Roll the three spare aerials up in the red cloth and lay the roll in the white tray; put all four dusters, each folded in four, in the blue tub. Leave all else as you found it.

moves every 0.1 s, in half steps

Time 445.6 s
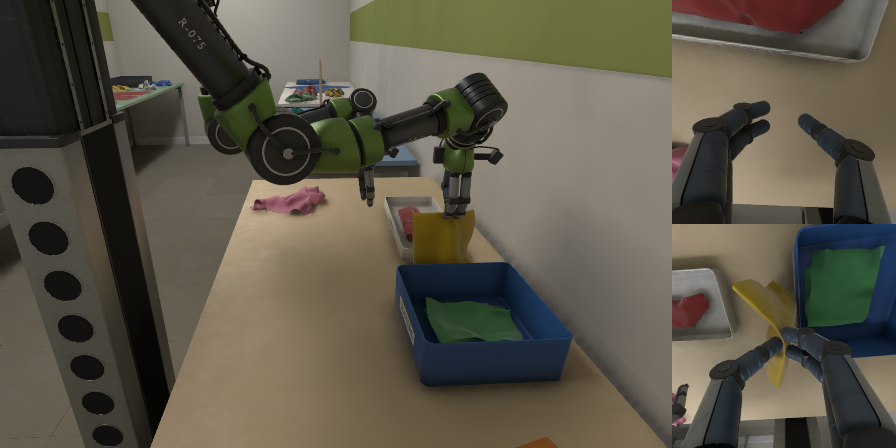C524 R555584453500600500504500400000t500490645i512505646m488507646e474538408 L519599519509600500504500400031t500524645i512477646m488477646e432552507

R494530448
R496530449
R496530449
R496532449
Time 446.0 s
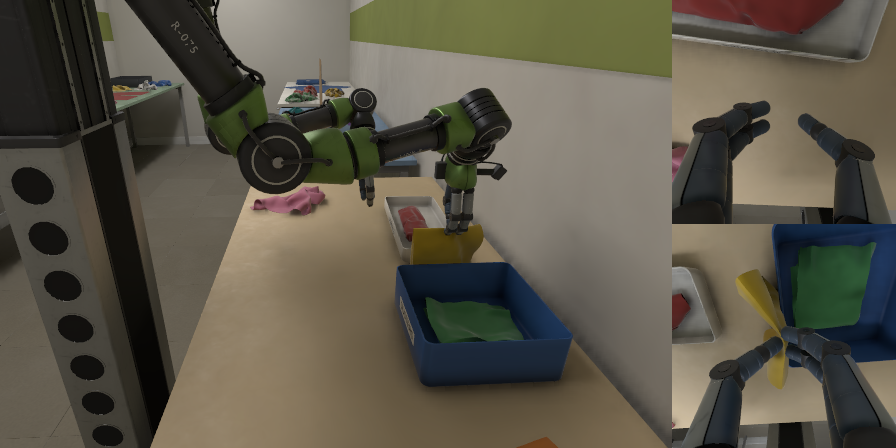C524 R554589445500600500504500400000t500490645i512505646m488507646e471540405 L519599519509600500504500400031t500524645i512477646m488477646e432552507

R499530449
R500530450
R500530450
R500532450
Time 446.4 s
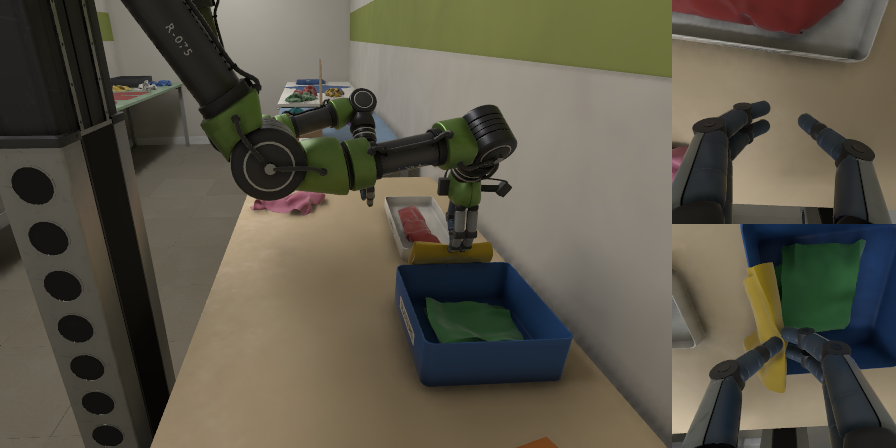C524 R554594437500600500504500400000t500490645i512505646m488507646e470541402 L519599519509600500504500400031t500524645i512477646m488477646e432552507

R500532450
R500532450
R500530450
R500528450
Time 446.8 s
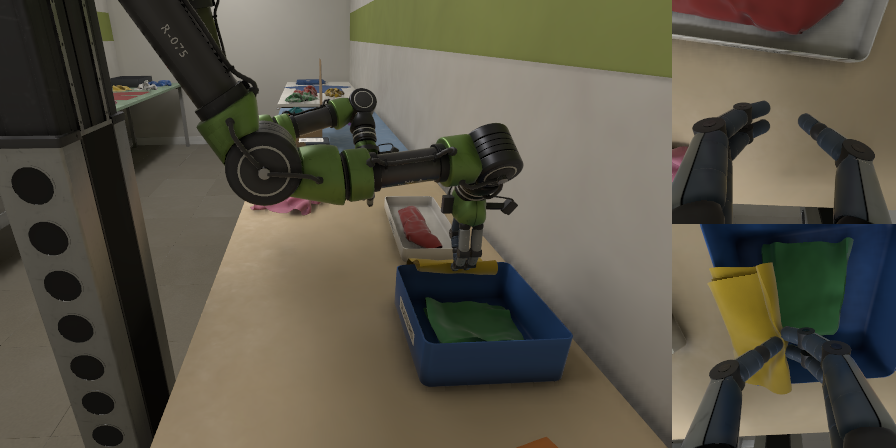C524 R555600429500600500504500400000t500490645i512505646m488507646e470542399 L519599519509600500504500400031t500524645i512477646m488477646e432552507

R499528449
R500528447
R500528447
R500528447
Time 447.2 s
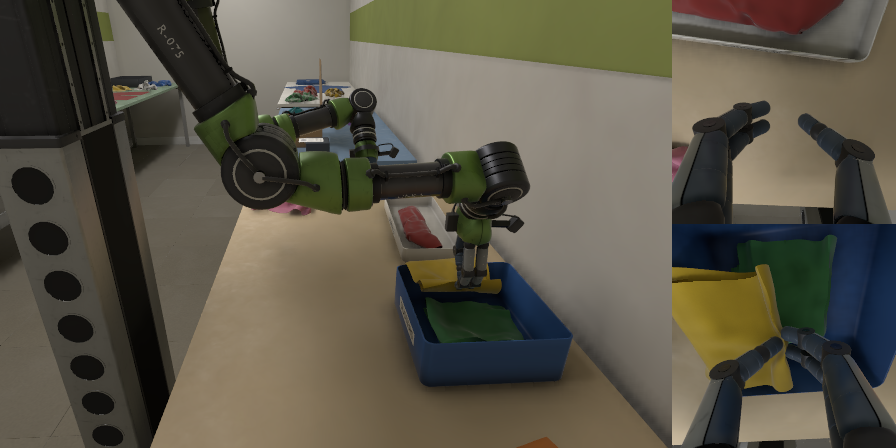C524 R555605421500600500504500400000t500490645i512505646m488507646e470542396 L519599519509600500504500400031t500524645i512477646m488477646e432552507

R501526448
R501528448
R500530450
R501532453
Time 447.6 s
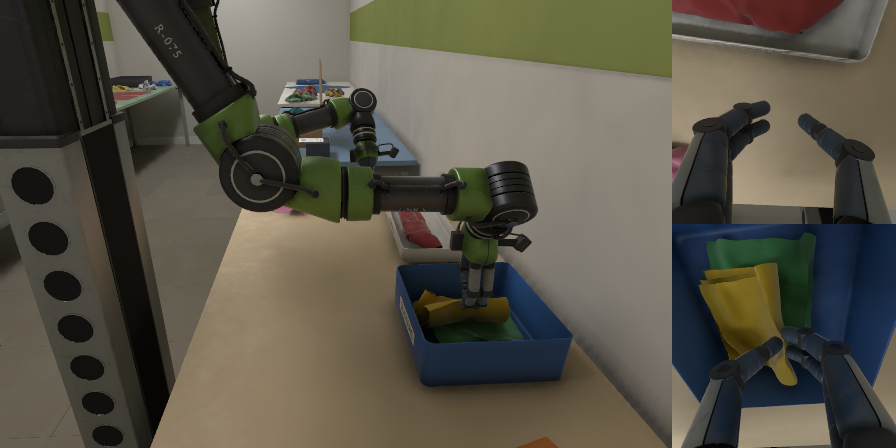C524 R555610412500600500504500400000t500490645i512505646m488507646e470542393 L519599519509600500504500400031t500524645i512477646m488477646e432552507

R500532460
R500532467
R499530474
R498526479
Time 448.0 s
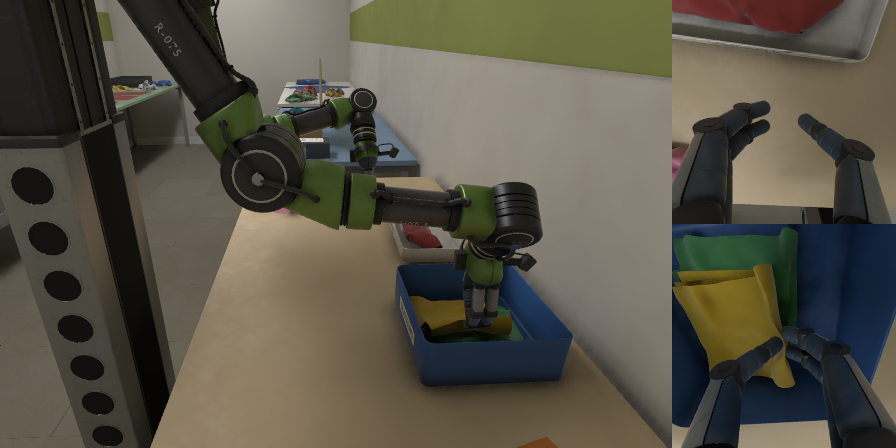C524 R556615406500600500504500400000t500490645i512505646m488507646e472541391 L519599519509600500504500400031t500524645i512477646m488477646e432552507

R499520484
R498516489
R498508493
hold
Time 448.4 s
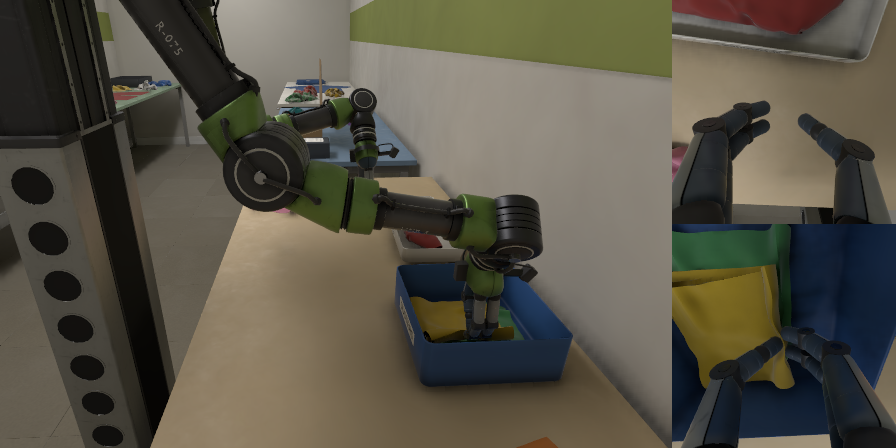C524 R556618404500600500504500400000t500490645i512505646m488507646e473540390 L519599519509600500504500400031t500524645i512477646m488477646e432552507

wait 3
Rt500524486i500482490m500482491
Rt500511493i500494495m500494496
Rt500495499i500509499m500507500
Rt500489501i500514501m500512501
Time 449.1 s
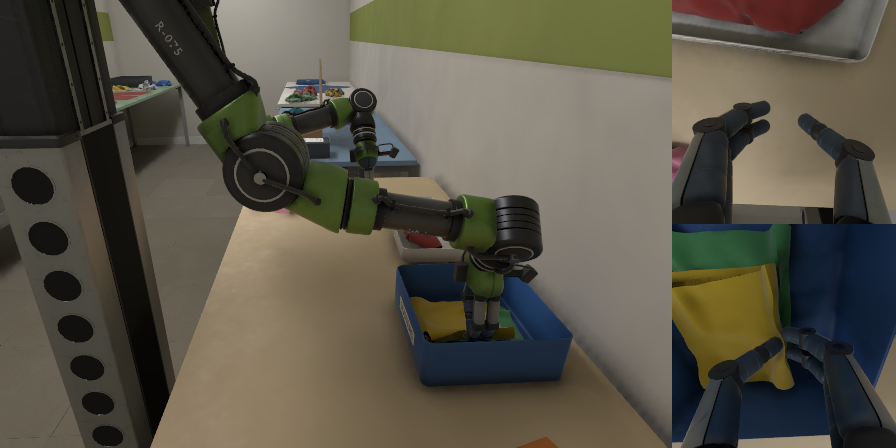C524 R556618404500600500504500400000t500490644i512506645m488508645e473540390 L519599519509600500504500400031t500524645i512477646m488477646e432552507

Rt500487502i500515501m500513501
Rt500491502i500510501m500508501
Rt500497500i500504500
hold
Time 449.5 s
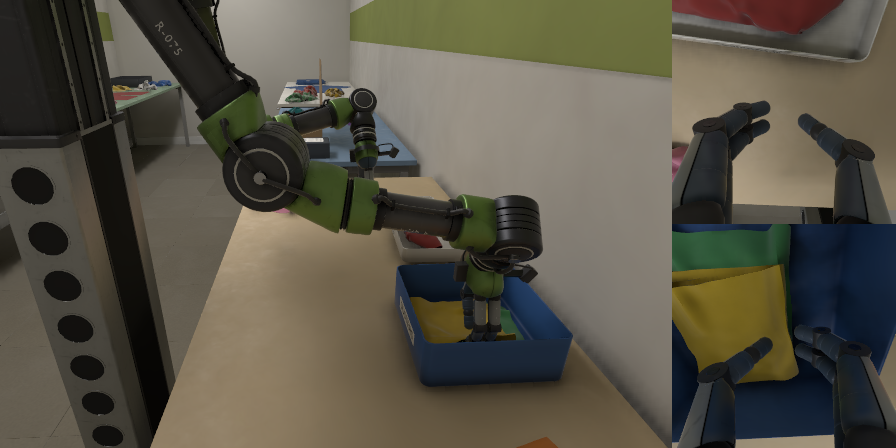C524 R556618404500600500504500400023t500479645i512520646m488520647e473540390 L519599519509600500504500400031t500524645i512477646m488477646e432552507

Rt500501500i500499500
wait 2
R498490499
R498482499
R498468499
R498456499
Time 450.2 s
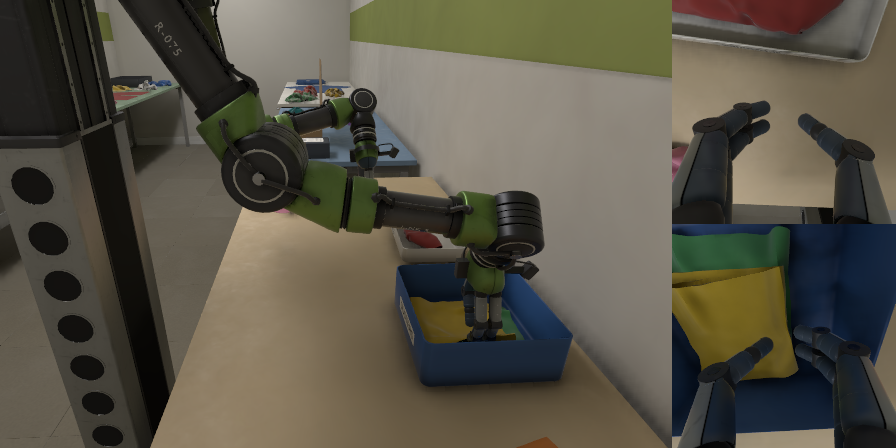C524 R556616404500600500504500400023t500479646i512519646m488520647e472541390 L519599519509600500504500400031t500524645i512477646m488477646e432552507

R498442499
R498434496500502500500
R500430490500506500500
R501432486500508500500
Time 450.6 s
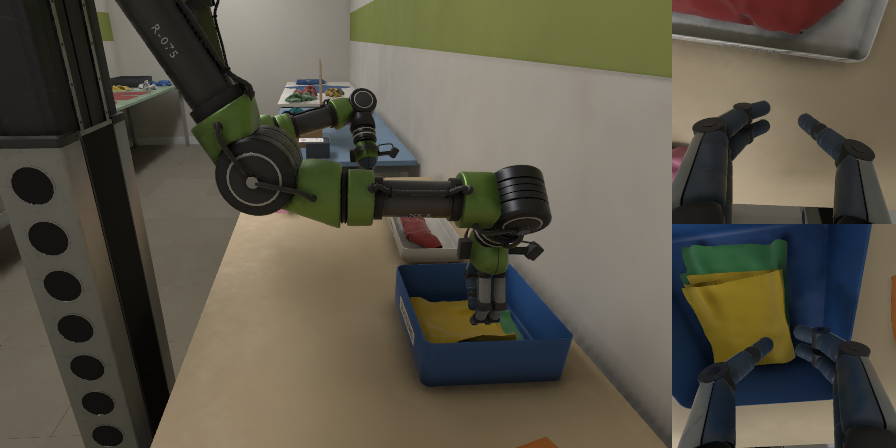C524 R556606403500600500503500400023t500479646i512519646m488520647e470542390 L519599519509600500504500400031t500524645i512477646m488477646e432552507

R502440484500510500500
R502448484500510500500
R502460487500508500500
R501470488500506500500
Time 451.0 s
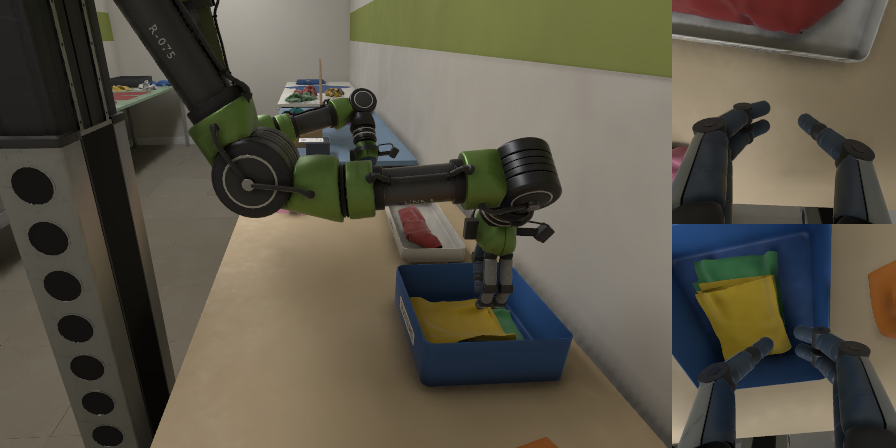C524 R557597401500600500497500400023t500479646i512519646m488520647e469542389 L519599519509600500504500400031t500524645i512477646m488477646e432552507

R500482493
hold
hold
hold
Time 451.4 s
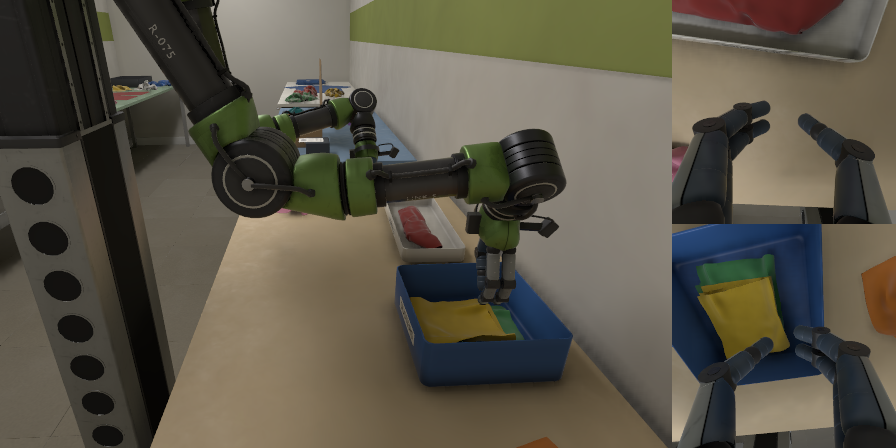C524 R557595400500600500496500400023t500479646i512519646m488520647e470542389 L519599519509600500504500400031t500524645i512477646m488477646e432552507

R499498492500504500500
R499498484500510500500
R502498471500516500500
R503498462500522500500
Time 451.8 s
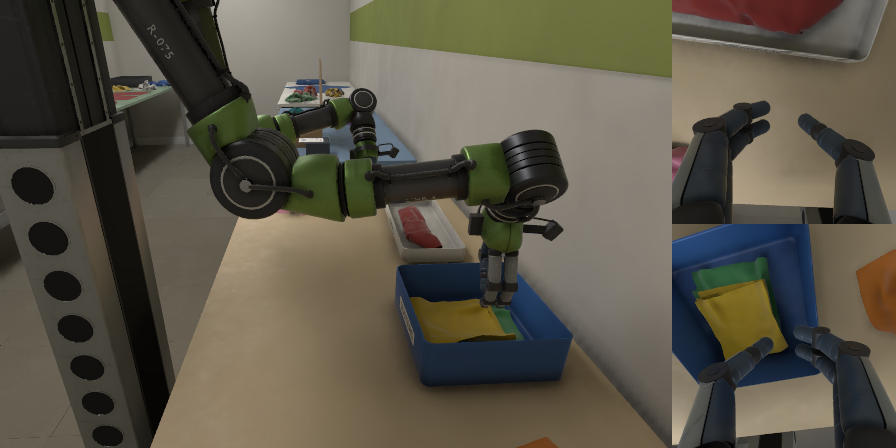C524 R557595397500600500490500400023t500479646i512519646m488520647e469542388 L519599519509600500504500400031t500524645i512477646m488477646e432552507

R505498451500528500500
R506500439500534500500
R507500430500540500500
R508500423500544500500
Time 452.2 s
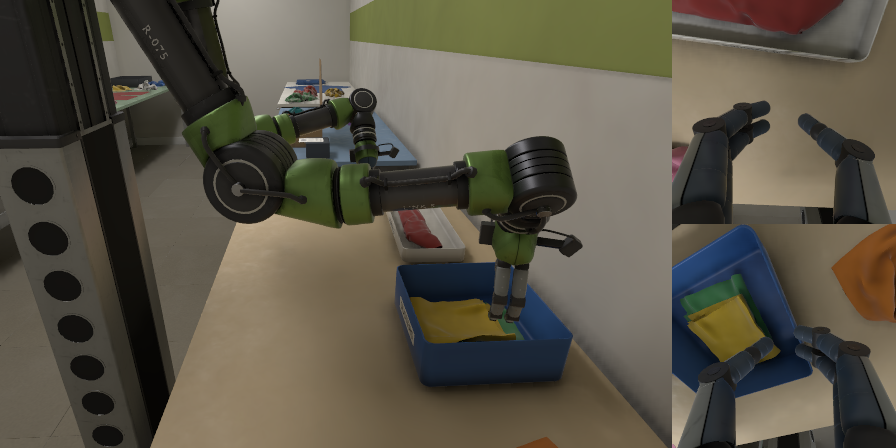C524 R559595387500600500471500404023t500479646i512519646m488520647e468542385 L519599519509600500504500400031t500524645i512477646m488477646e432552507

R509498422500546500500
R509498422500546500500
R509498422498546499500
R509498422498546499500
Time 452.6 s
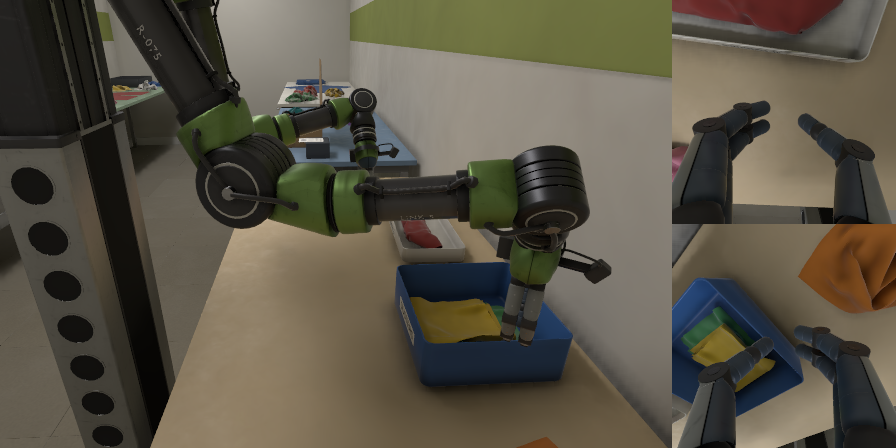C524 R561595374500600500447500415023t500479646i512519646m488520647e468542382 L519599519509600500504500400031t500524645i512477646m488477646e432552507

R509504424498546499500
R509512429500546500500
R509524439500546500500
R509532444498546499500
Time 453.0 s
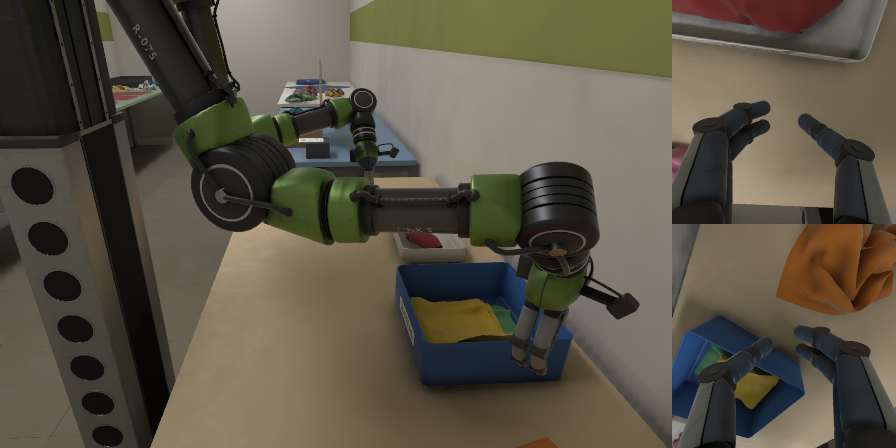C524 R562598363500600500427500432023t500479646i512519646m488520647e467542378 L519599519509600500504500400031t500524645i512477646m488477646e432552507

R509538452498546499500
R509542454498546499500
R509548462498542499500
R507554468498536499500
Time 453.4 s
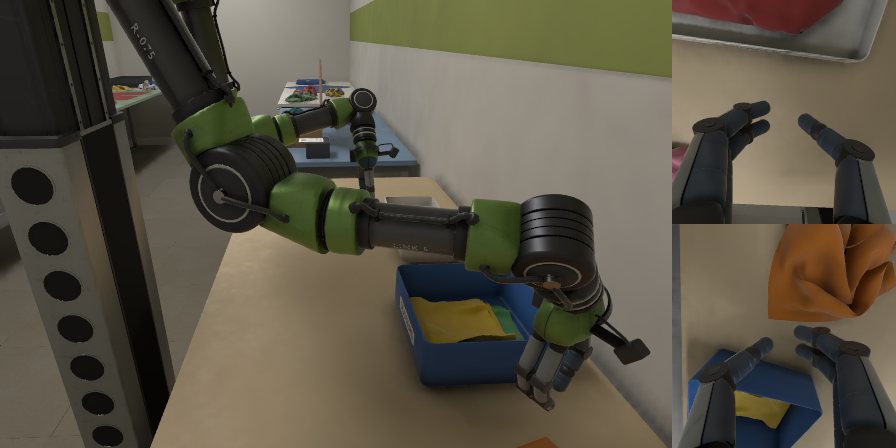C524 R564605355500600500412500453023t500479646i512519646m488520647e468542377 L519599519509600500504500400031t500524645i512477646m488477646e432552507

R504560478500526500500
R501562488500518500500
R498554496498512499500
R497542500
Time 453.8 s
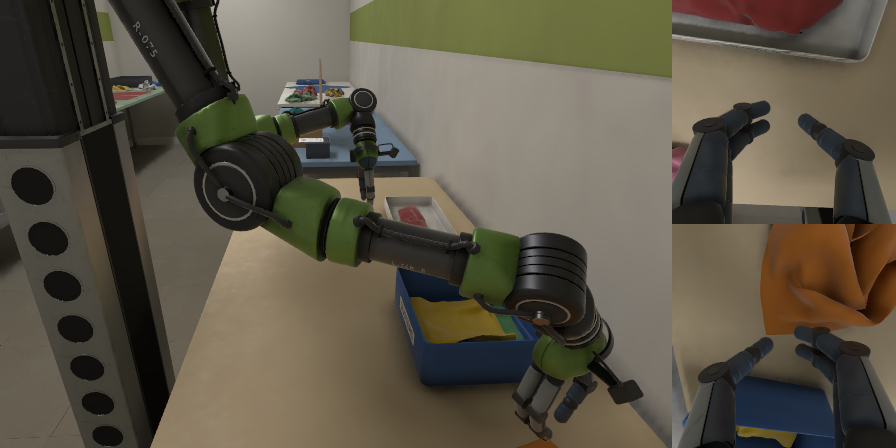C524 R565615353500600500407500462023t500479646i512519646m488520647e469541376 L519599519509600500504500400031t500524645i512477646m488477646e432552507

R497524500
R497512500
hold
hold
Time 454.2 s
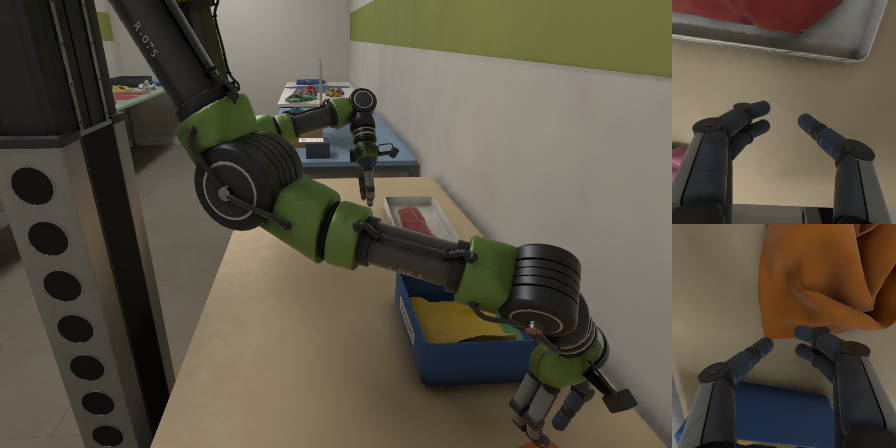C524 R565618353500600499407500463023t500479646i512519646m488520647e469540376 L519599519509600500504500400031t500524645i512477646m488477646e432552507

hold
R499508502
R499520502
R499534502
R499542502
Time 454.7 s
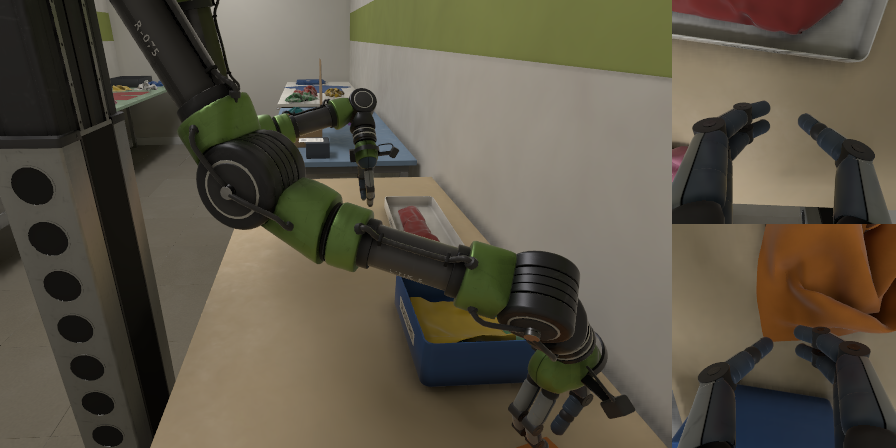C524 R565621353500600499407500463023t500479646i512519646m488520647e470540376 L519599519509600500504500400031t500524645i512477646m488477646e432552507

R499540502
R497534500
hold
R497508500
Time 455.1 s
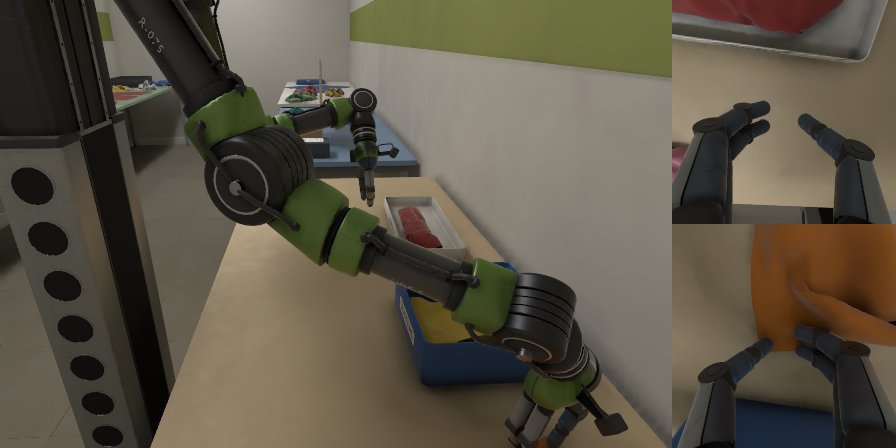C524 R565627353500600499407500463023t500479646i512519646m488520647e473538375 L519599519509600500504500400031t500524645i512477646m488477646e432552507

hold
hold
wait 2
R497500500
R497502500
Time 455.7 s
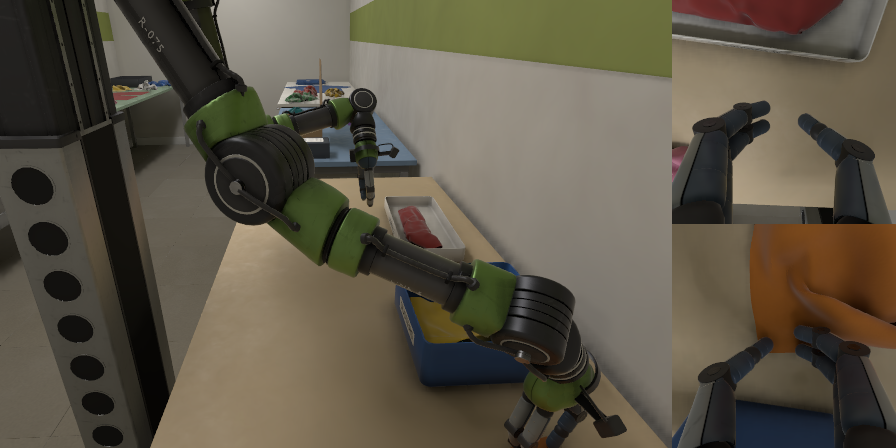C524 R565627354500600499407500463023t500479646i512519646m488520647e473538375 L519599519509600500504500400031t500524645i512477646m488477646e432552507

R499504502
R500504500
R499506502
R497506500
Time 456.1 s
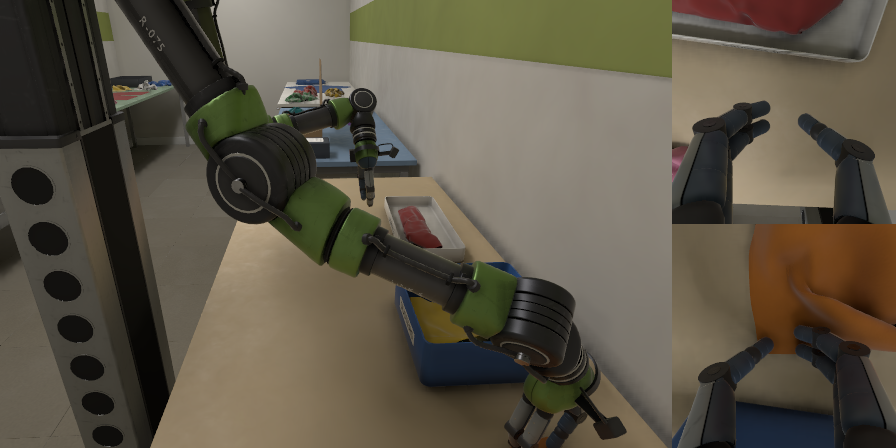C524 R565628354500600499407500463022t500480645i512519646m488520646e474538375 L519599519509600500504500400031t500524645i512477646m488477646e432552507

hold
hold
Rt500499500
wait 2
Rt500504500i500496500m500496500
R493504500
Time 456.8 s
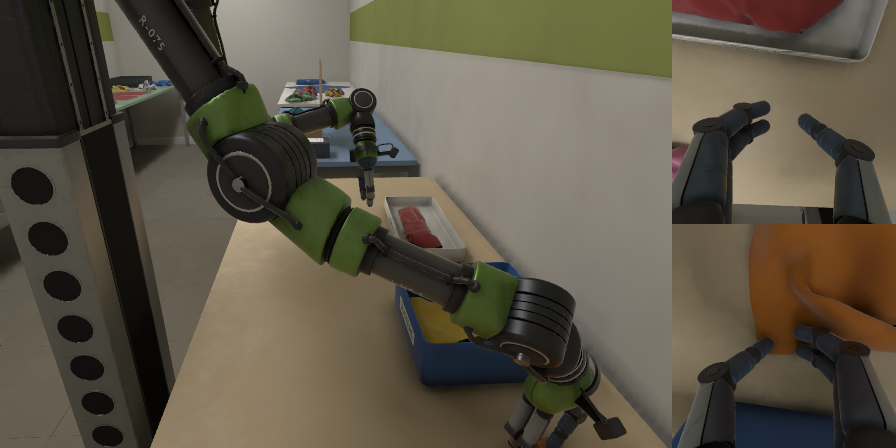C524 R565628353500600499407500463021t500480645i512519646m488519646e474537375 L518599519509600500504500400031t500524645i512477646m488477646e432552507

Ri500496500
R491504498t500504501i500496501m500497501
R491502498t500504501i500496501m500497501
R488504499t500505500i500496500m500497501
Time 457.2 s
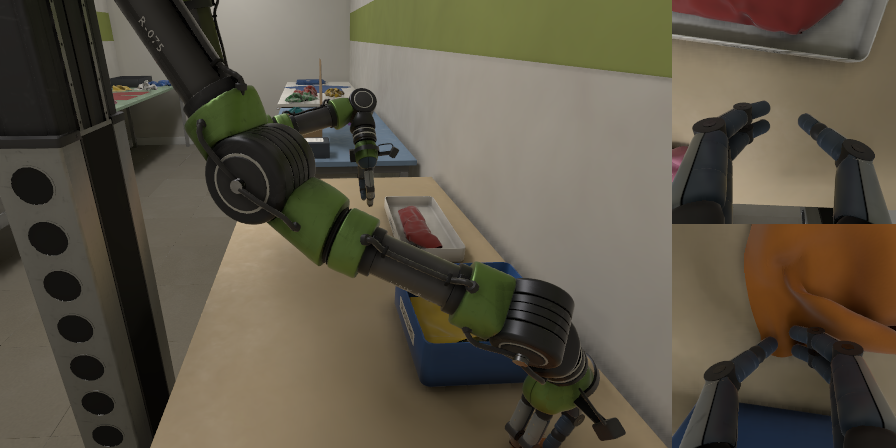C524 R564628353500600499407500463012t500485646i512514647m488515646e473538375 L519599519509600500504500400031t500524645i512477646m488477646e432552507

R488504499t500506500i500495500m500496501
Rt500506500i500495500m500495500
R491504498t500505500i500495500m500496500
Rt500506500i500495500m500495500
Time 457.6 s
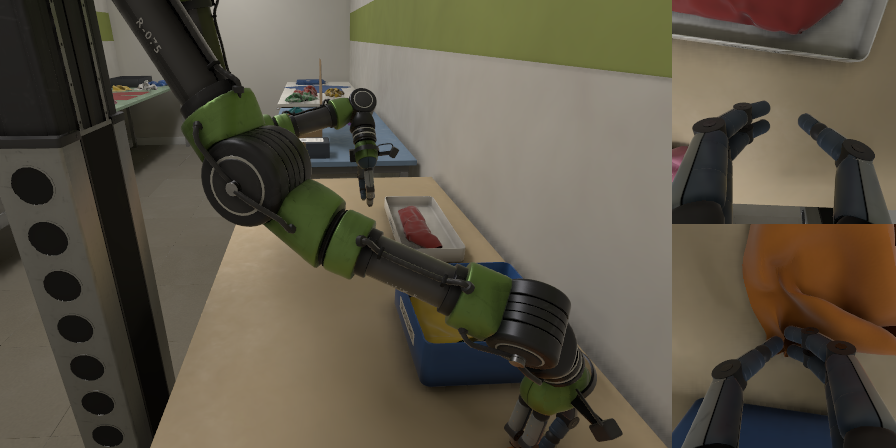C524 R563628353500600499407500463001t500491646i512508647m488510646e472539375 L518599519509600500504500400031t500524645i512477646m488477646e432552507

Rt500506499i500495500
Rt500507499i500494500m500495500
R494506501502500501500t500502499i500493499m500495500
R494506501i500498499m500494500
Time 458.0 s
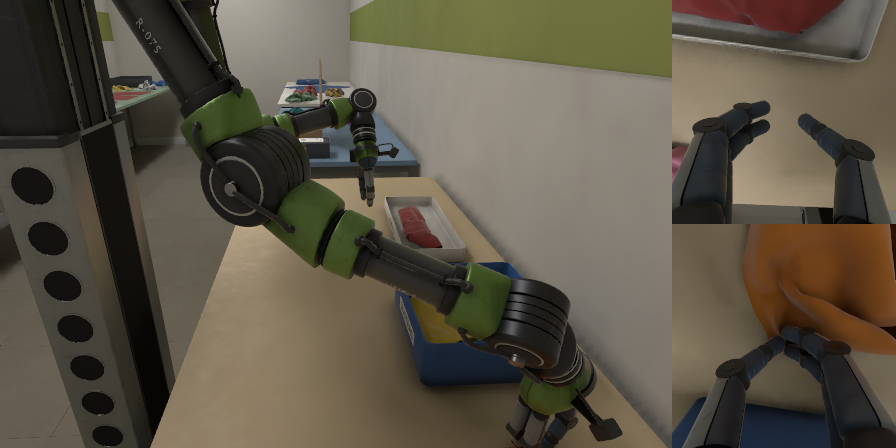C524 R563628353500600499407500463000t500492647i512506648m488507647e472539375 L518599519509600500504500400031t500524645i512477646m488477646e432552507

Rt500504498i500497498m500496499
Rt500515493i500489495m500492495
Rt500524487i500481491m500485491
Rt500531481i500475487m500479488
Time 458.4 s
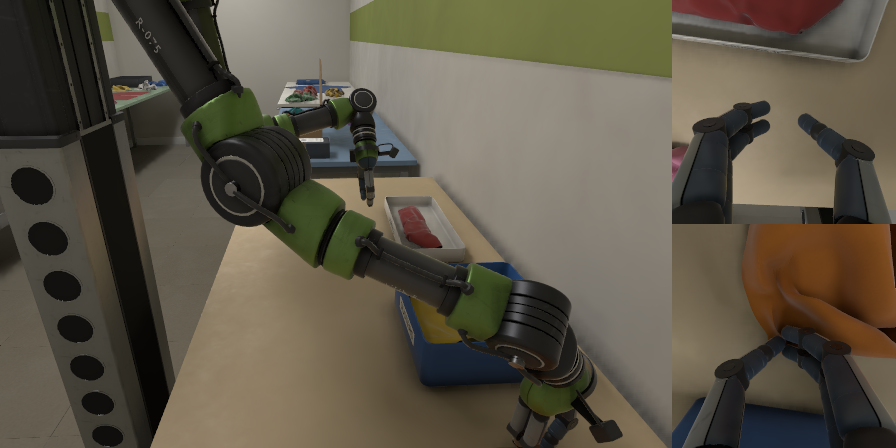C524 R563628353500600500407500463000t500493646i512506647m488504646e472539375 L519599519509600500504500400031t500524645i512477646m488477646e432552507

hold
hold
hold
R494494501500500500500
R493482500
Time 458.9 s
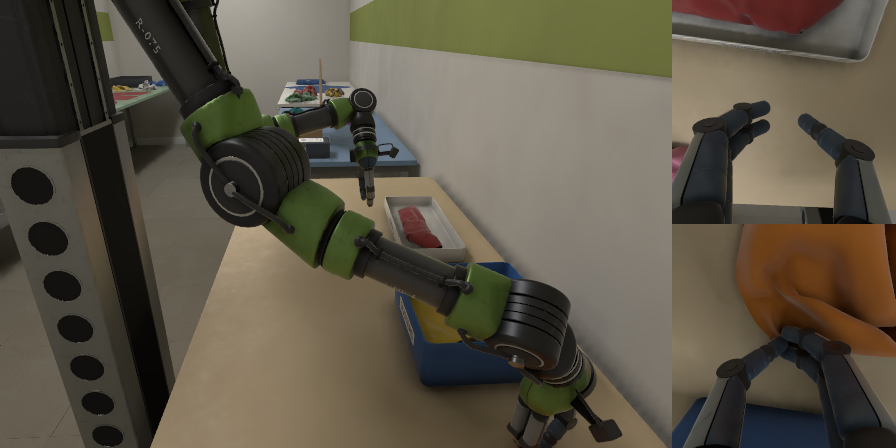C524 R563628353500600500407500463000t500497645i512507648m488500645e472539375 L519599519509600500504500400031t500524645i512477646m488477646e432552507

R492462497500498497500
R490442493498496496500t500525483
R489424492496494495500
R486410489496494495500
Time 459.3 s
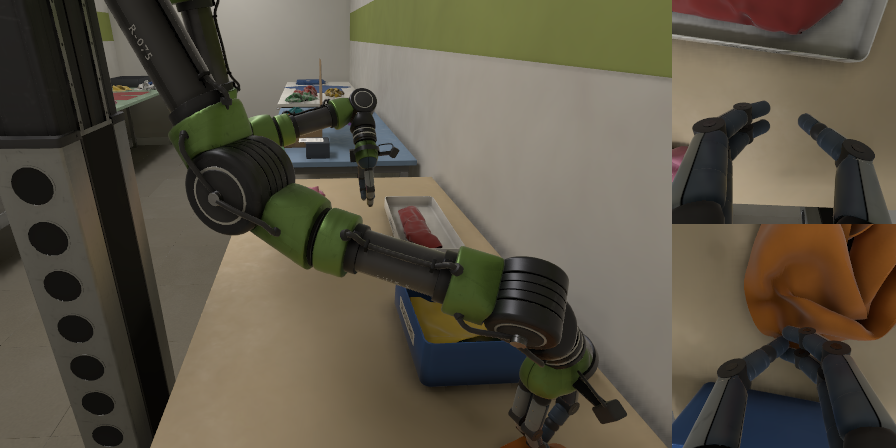C524 R562618352503600498408502461000t500497644i512507648m488500645e467542376 L519599519509600500504500400031t500524645i512477646m488477646e432552507

R484398485496492492500
R480392480494490491500
R476388475493488490500
R473388470491486488500
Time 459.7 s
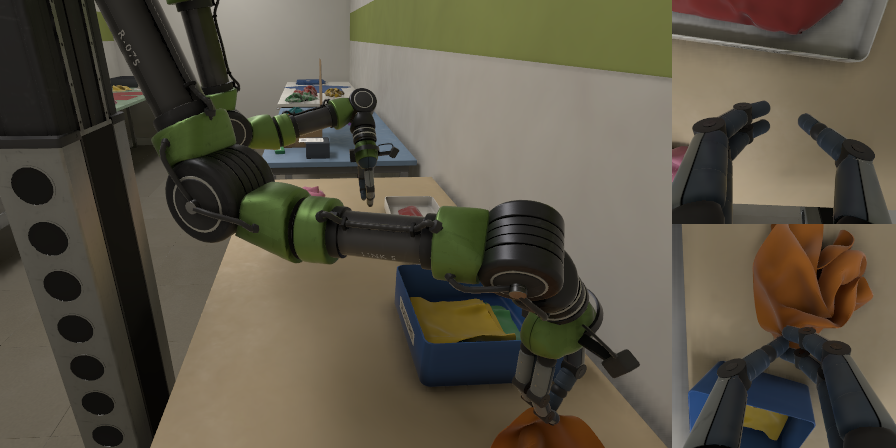C524 R559601348508600495410505456000t500497644i512507648m488500645e460545377 L519599519509600500504500400031t500524645i512477646m488477646e432552507

R468390466490484487500
R468390463488484486500
R466390465488484486500
R468390463488484486500
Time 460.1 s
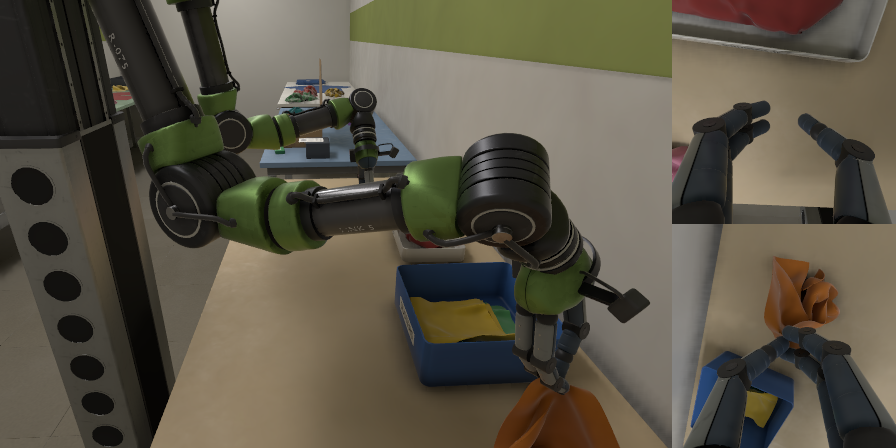C524 R554583342517598490415509447000t500497644i512507648m488500645e455547377 L519599519509600500504500400031t500524645i512477646m488477646e432552507

R468390463490484487500
R466392465490484487500
R462392467488484486500
R457392470485484484500
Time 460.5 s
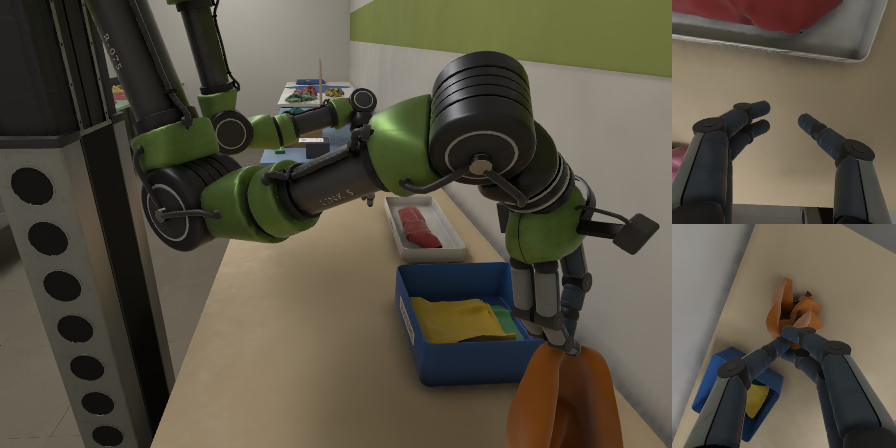C524 R549565336526595486422512439000t500497644i512507648m488500645e453547376 L519599519509600500504500400031t500524645i512477646m488477646e432552507

R452394474482484484500
R448394479479484484500
R444396481478486483500
R443396482478486483500t500520487i500480488
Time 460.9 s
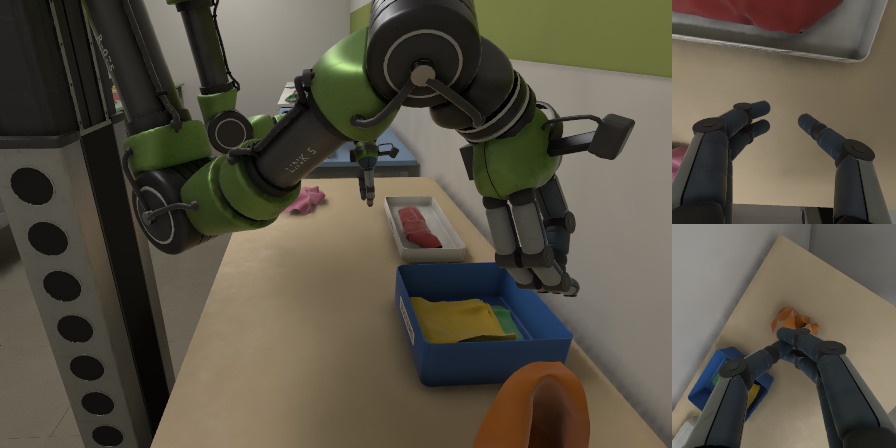C524 R541548332537590478428512431000t500502642i512501646m488499644e451548374 L519599519509600500504500400031t500524645i512477646m488477646e432552507

R442398481476484485500m500485491
R442398481476484485500
R446406482478486486500t500505498i500494497m500497499
R452414484481488486500m500496499
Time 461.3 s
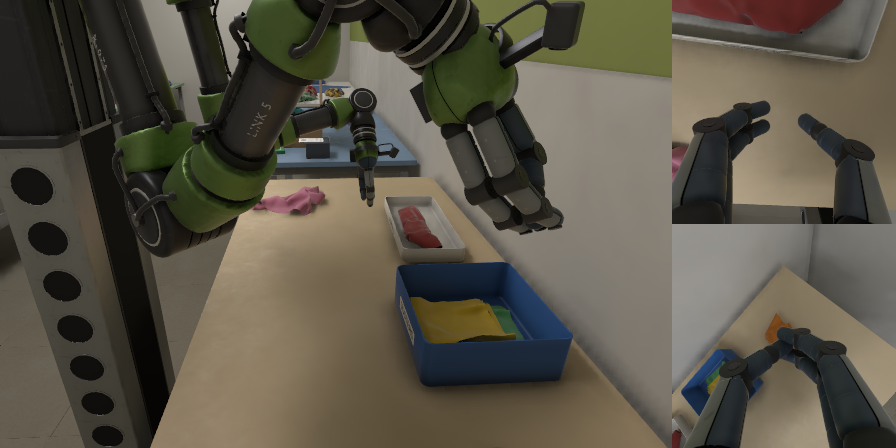C524 R532531329547583470436509424000t500501643i512502646m488501645e449548372 L519599519509600500504500400031t500524645i512477646m488477646e432552507

R460428487484490488500t500505498m500496499
R464440491486490489500t500502499i500496498m500498499
R473452492488492493500t500498501i500499499m500501500
R479464494491494496500t500496501i500500499m500503500
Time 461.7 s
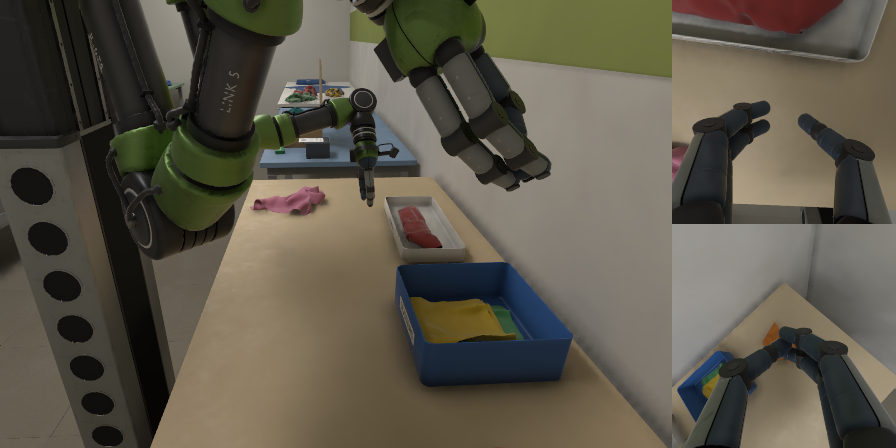C524 R527521327553578466440506420000t500500643i512503647m488502645e449547369 L519599519509600500504500400031t500524645i512477646m488477646e432552507

R487478498t500496501i500500499m500503501
Rt500495501i500501500m500503501
Rt500497501i500500499m500502501
hold
R497498500t500497501m500503501
hold
R500504500t500494501i500502500m500505501
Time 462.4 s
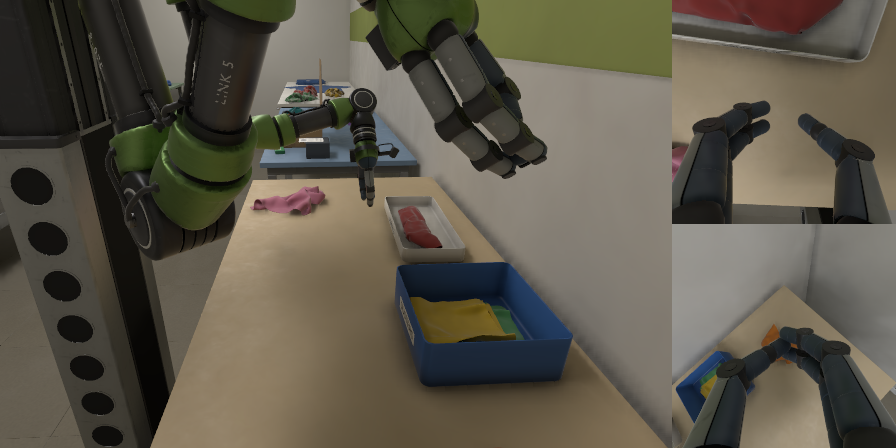C524 R526520326554577466441505419000t500499642i512504646m488502645e449546368 L519599519509600500504500400031t500524645i512477646m488477646e432552507

R504514501503502502500t500486502i500509501m500512502
R510532503506502505500t500478502i500518501m500521502
R516548505508502506500t500478502i500518501m500521502
R525566506510502510500t500487501m500513501
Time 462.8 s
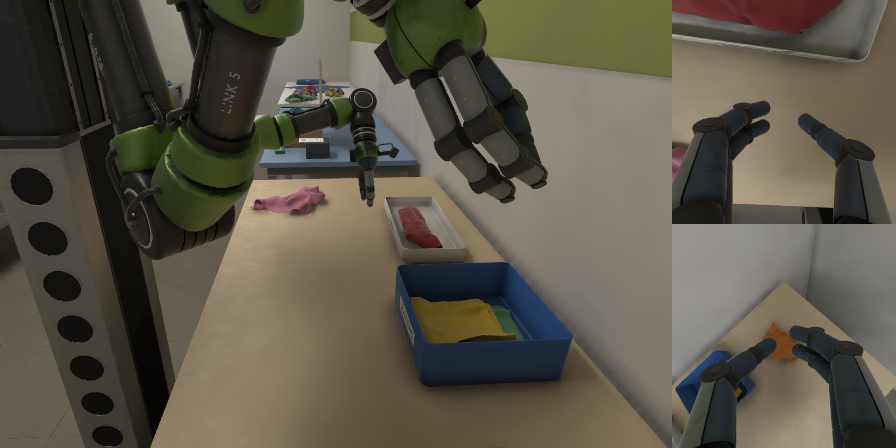C524 R528524327552579467440506420021t500480644i512517647m488519647e449547370 L519599519509600500504500400031t500524645i512477646m488477646e432552507

R532582507512504514500i500506500
R538596506515504516500t500499501m500501500
R542610507518504519500t500501500
R544618508520504520500m500499499
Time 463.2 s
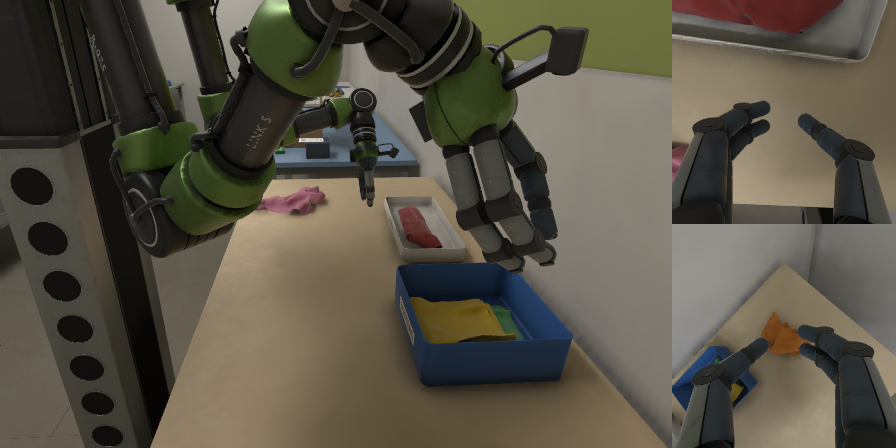C524 R534539328544586473438507422032t500475645i512523647m488524647e449548372 L519599519509600500504500400031t500524645i512477646m488477646e432552507

R546620509520506520500i500499500
R546620509518506519500t500501500
R544622511517506518500m500499500
R540624510515508514500t500501501m500499500
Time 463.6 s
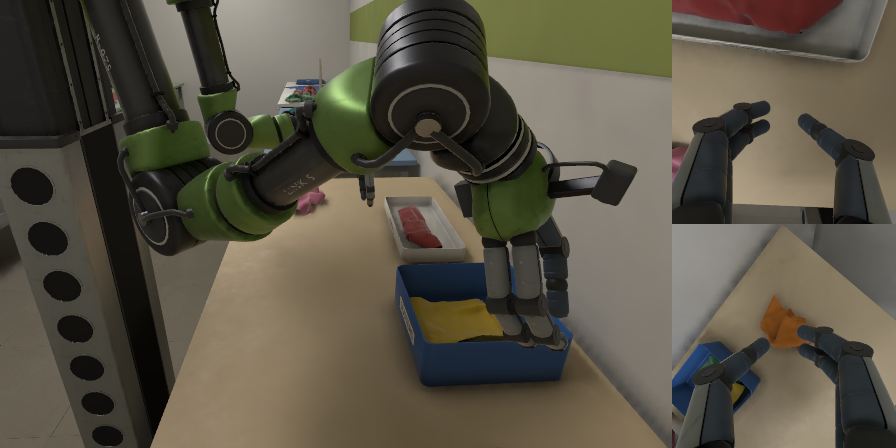C524 R542560329533593482435508425030t500476645i512522647m488523647e450547373 L519599519509600500504500400031t500524645i512477646m488477646e432552507

R536624512512508511500
R532620511508510509500t500501500
R527610510507508508500
R523596510506508505500
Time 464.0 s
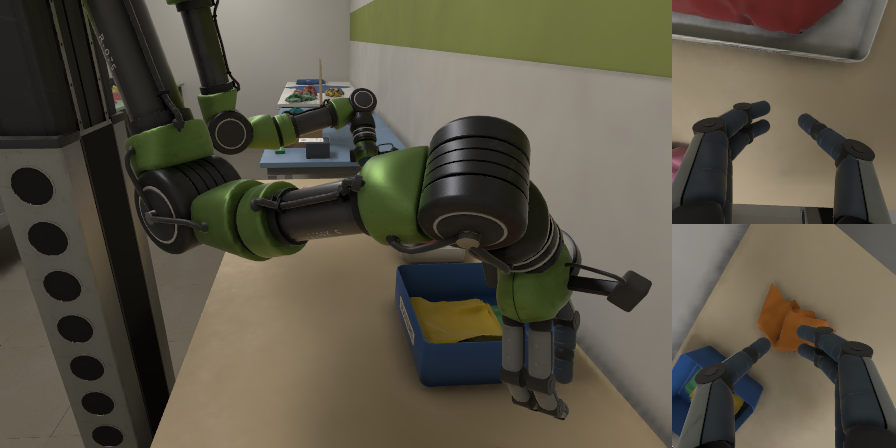C524 R548580331526596486430508429028t500477645i512522647m488522647e452547374 L519599519509600500504500400031t500524645i512477646m488477646e432552507

R518580509505506504500
R514564508503506502500
R511550506503504502500
R506532505
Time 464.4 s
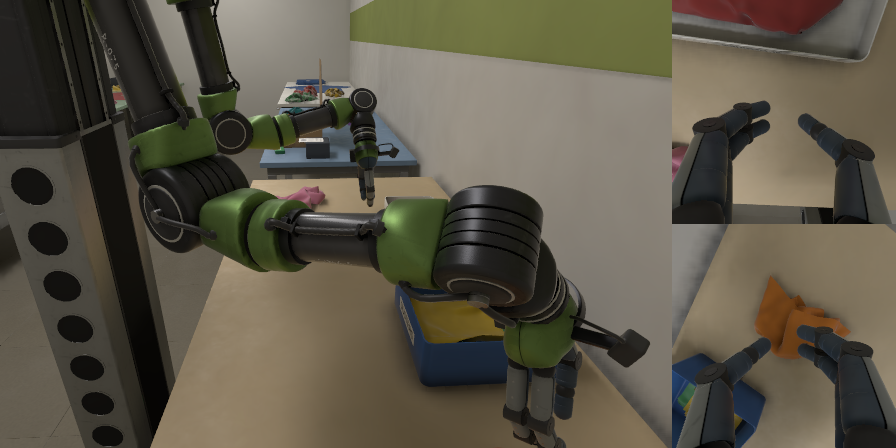C524 R551592332523596487428509431028t500477645i512522647m488522647e453547374 L519599519509600500504500400031t500524645i512477646m488477646e432552507

hold
R499506502
hold
hold
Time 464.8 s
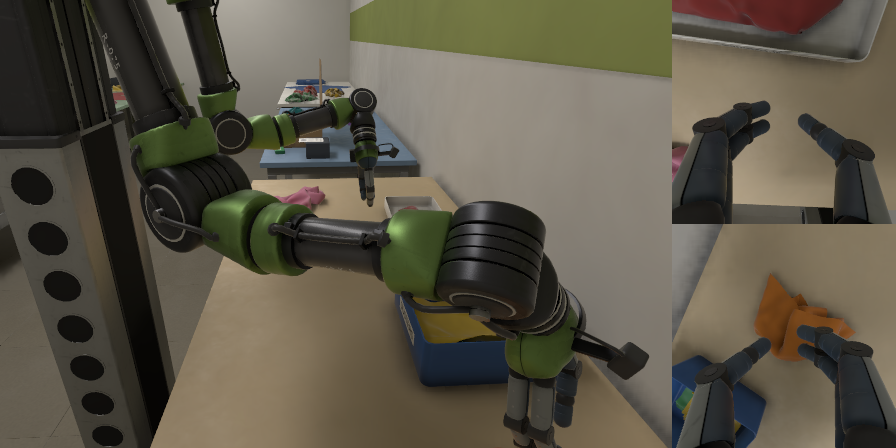C524 R551594332523597488428509432028t500477645i512522647m488522647e453547374 L519599519509600500504500400031t500524645i512477646m488477646e432552507

hold
R494500498500498503500
R490504497500494503500
R483508492501488506500
R477512490501482506500
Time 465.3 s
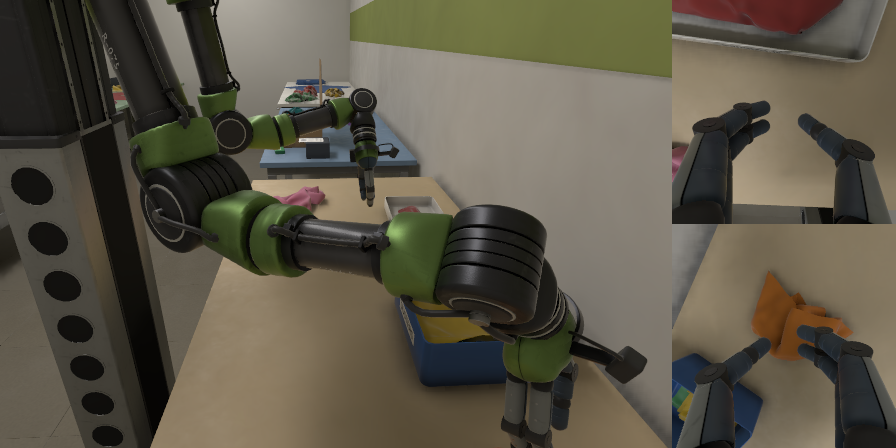C524 R550595332522597489429508430028t500477645i512522647m488522647e453547374 L519599519509600500504500400031t500524645i512477646m488477646e432552507

R471516486501476508500
R466520482500472510500
R460522480500468513500
R456526479501464516500
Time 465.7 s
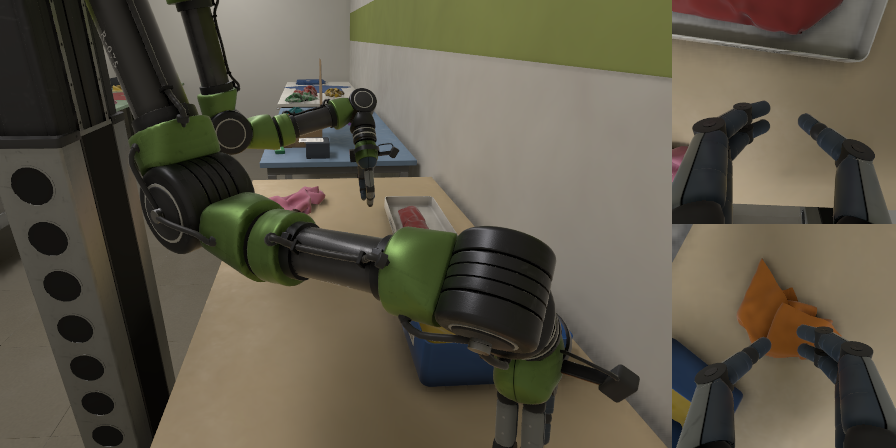C524 R545599329518598492440505420028t500477645i512522647m488522647e455546371 L519599519509600500504500400031t500524645i512477646m488477646e432552507

R454526478501464516500
R452526477501462516500
R452528477501462516500
R454528478501462516500
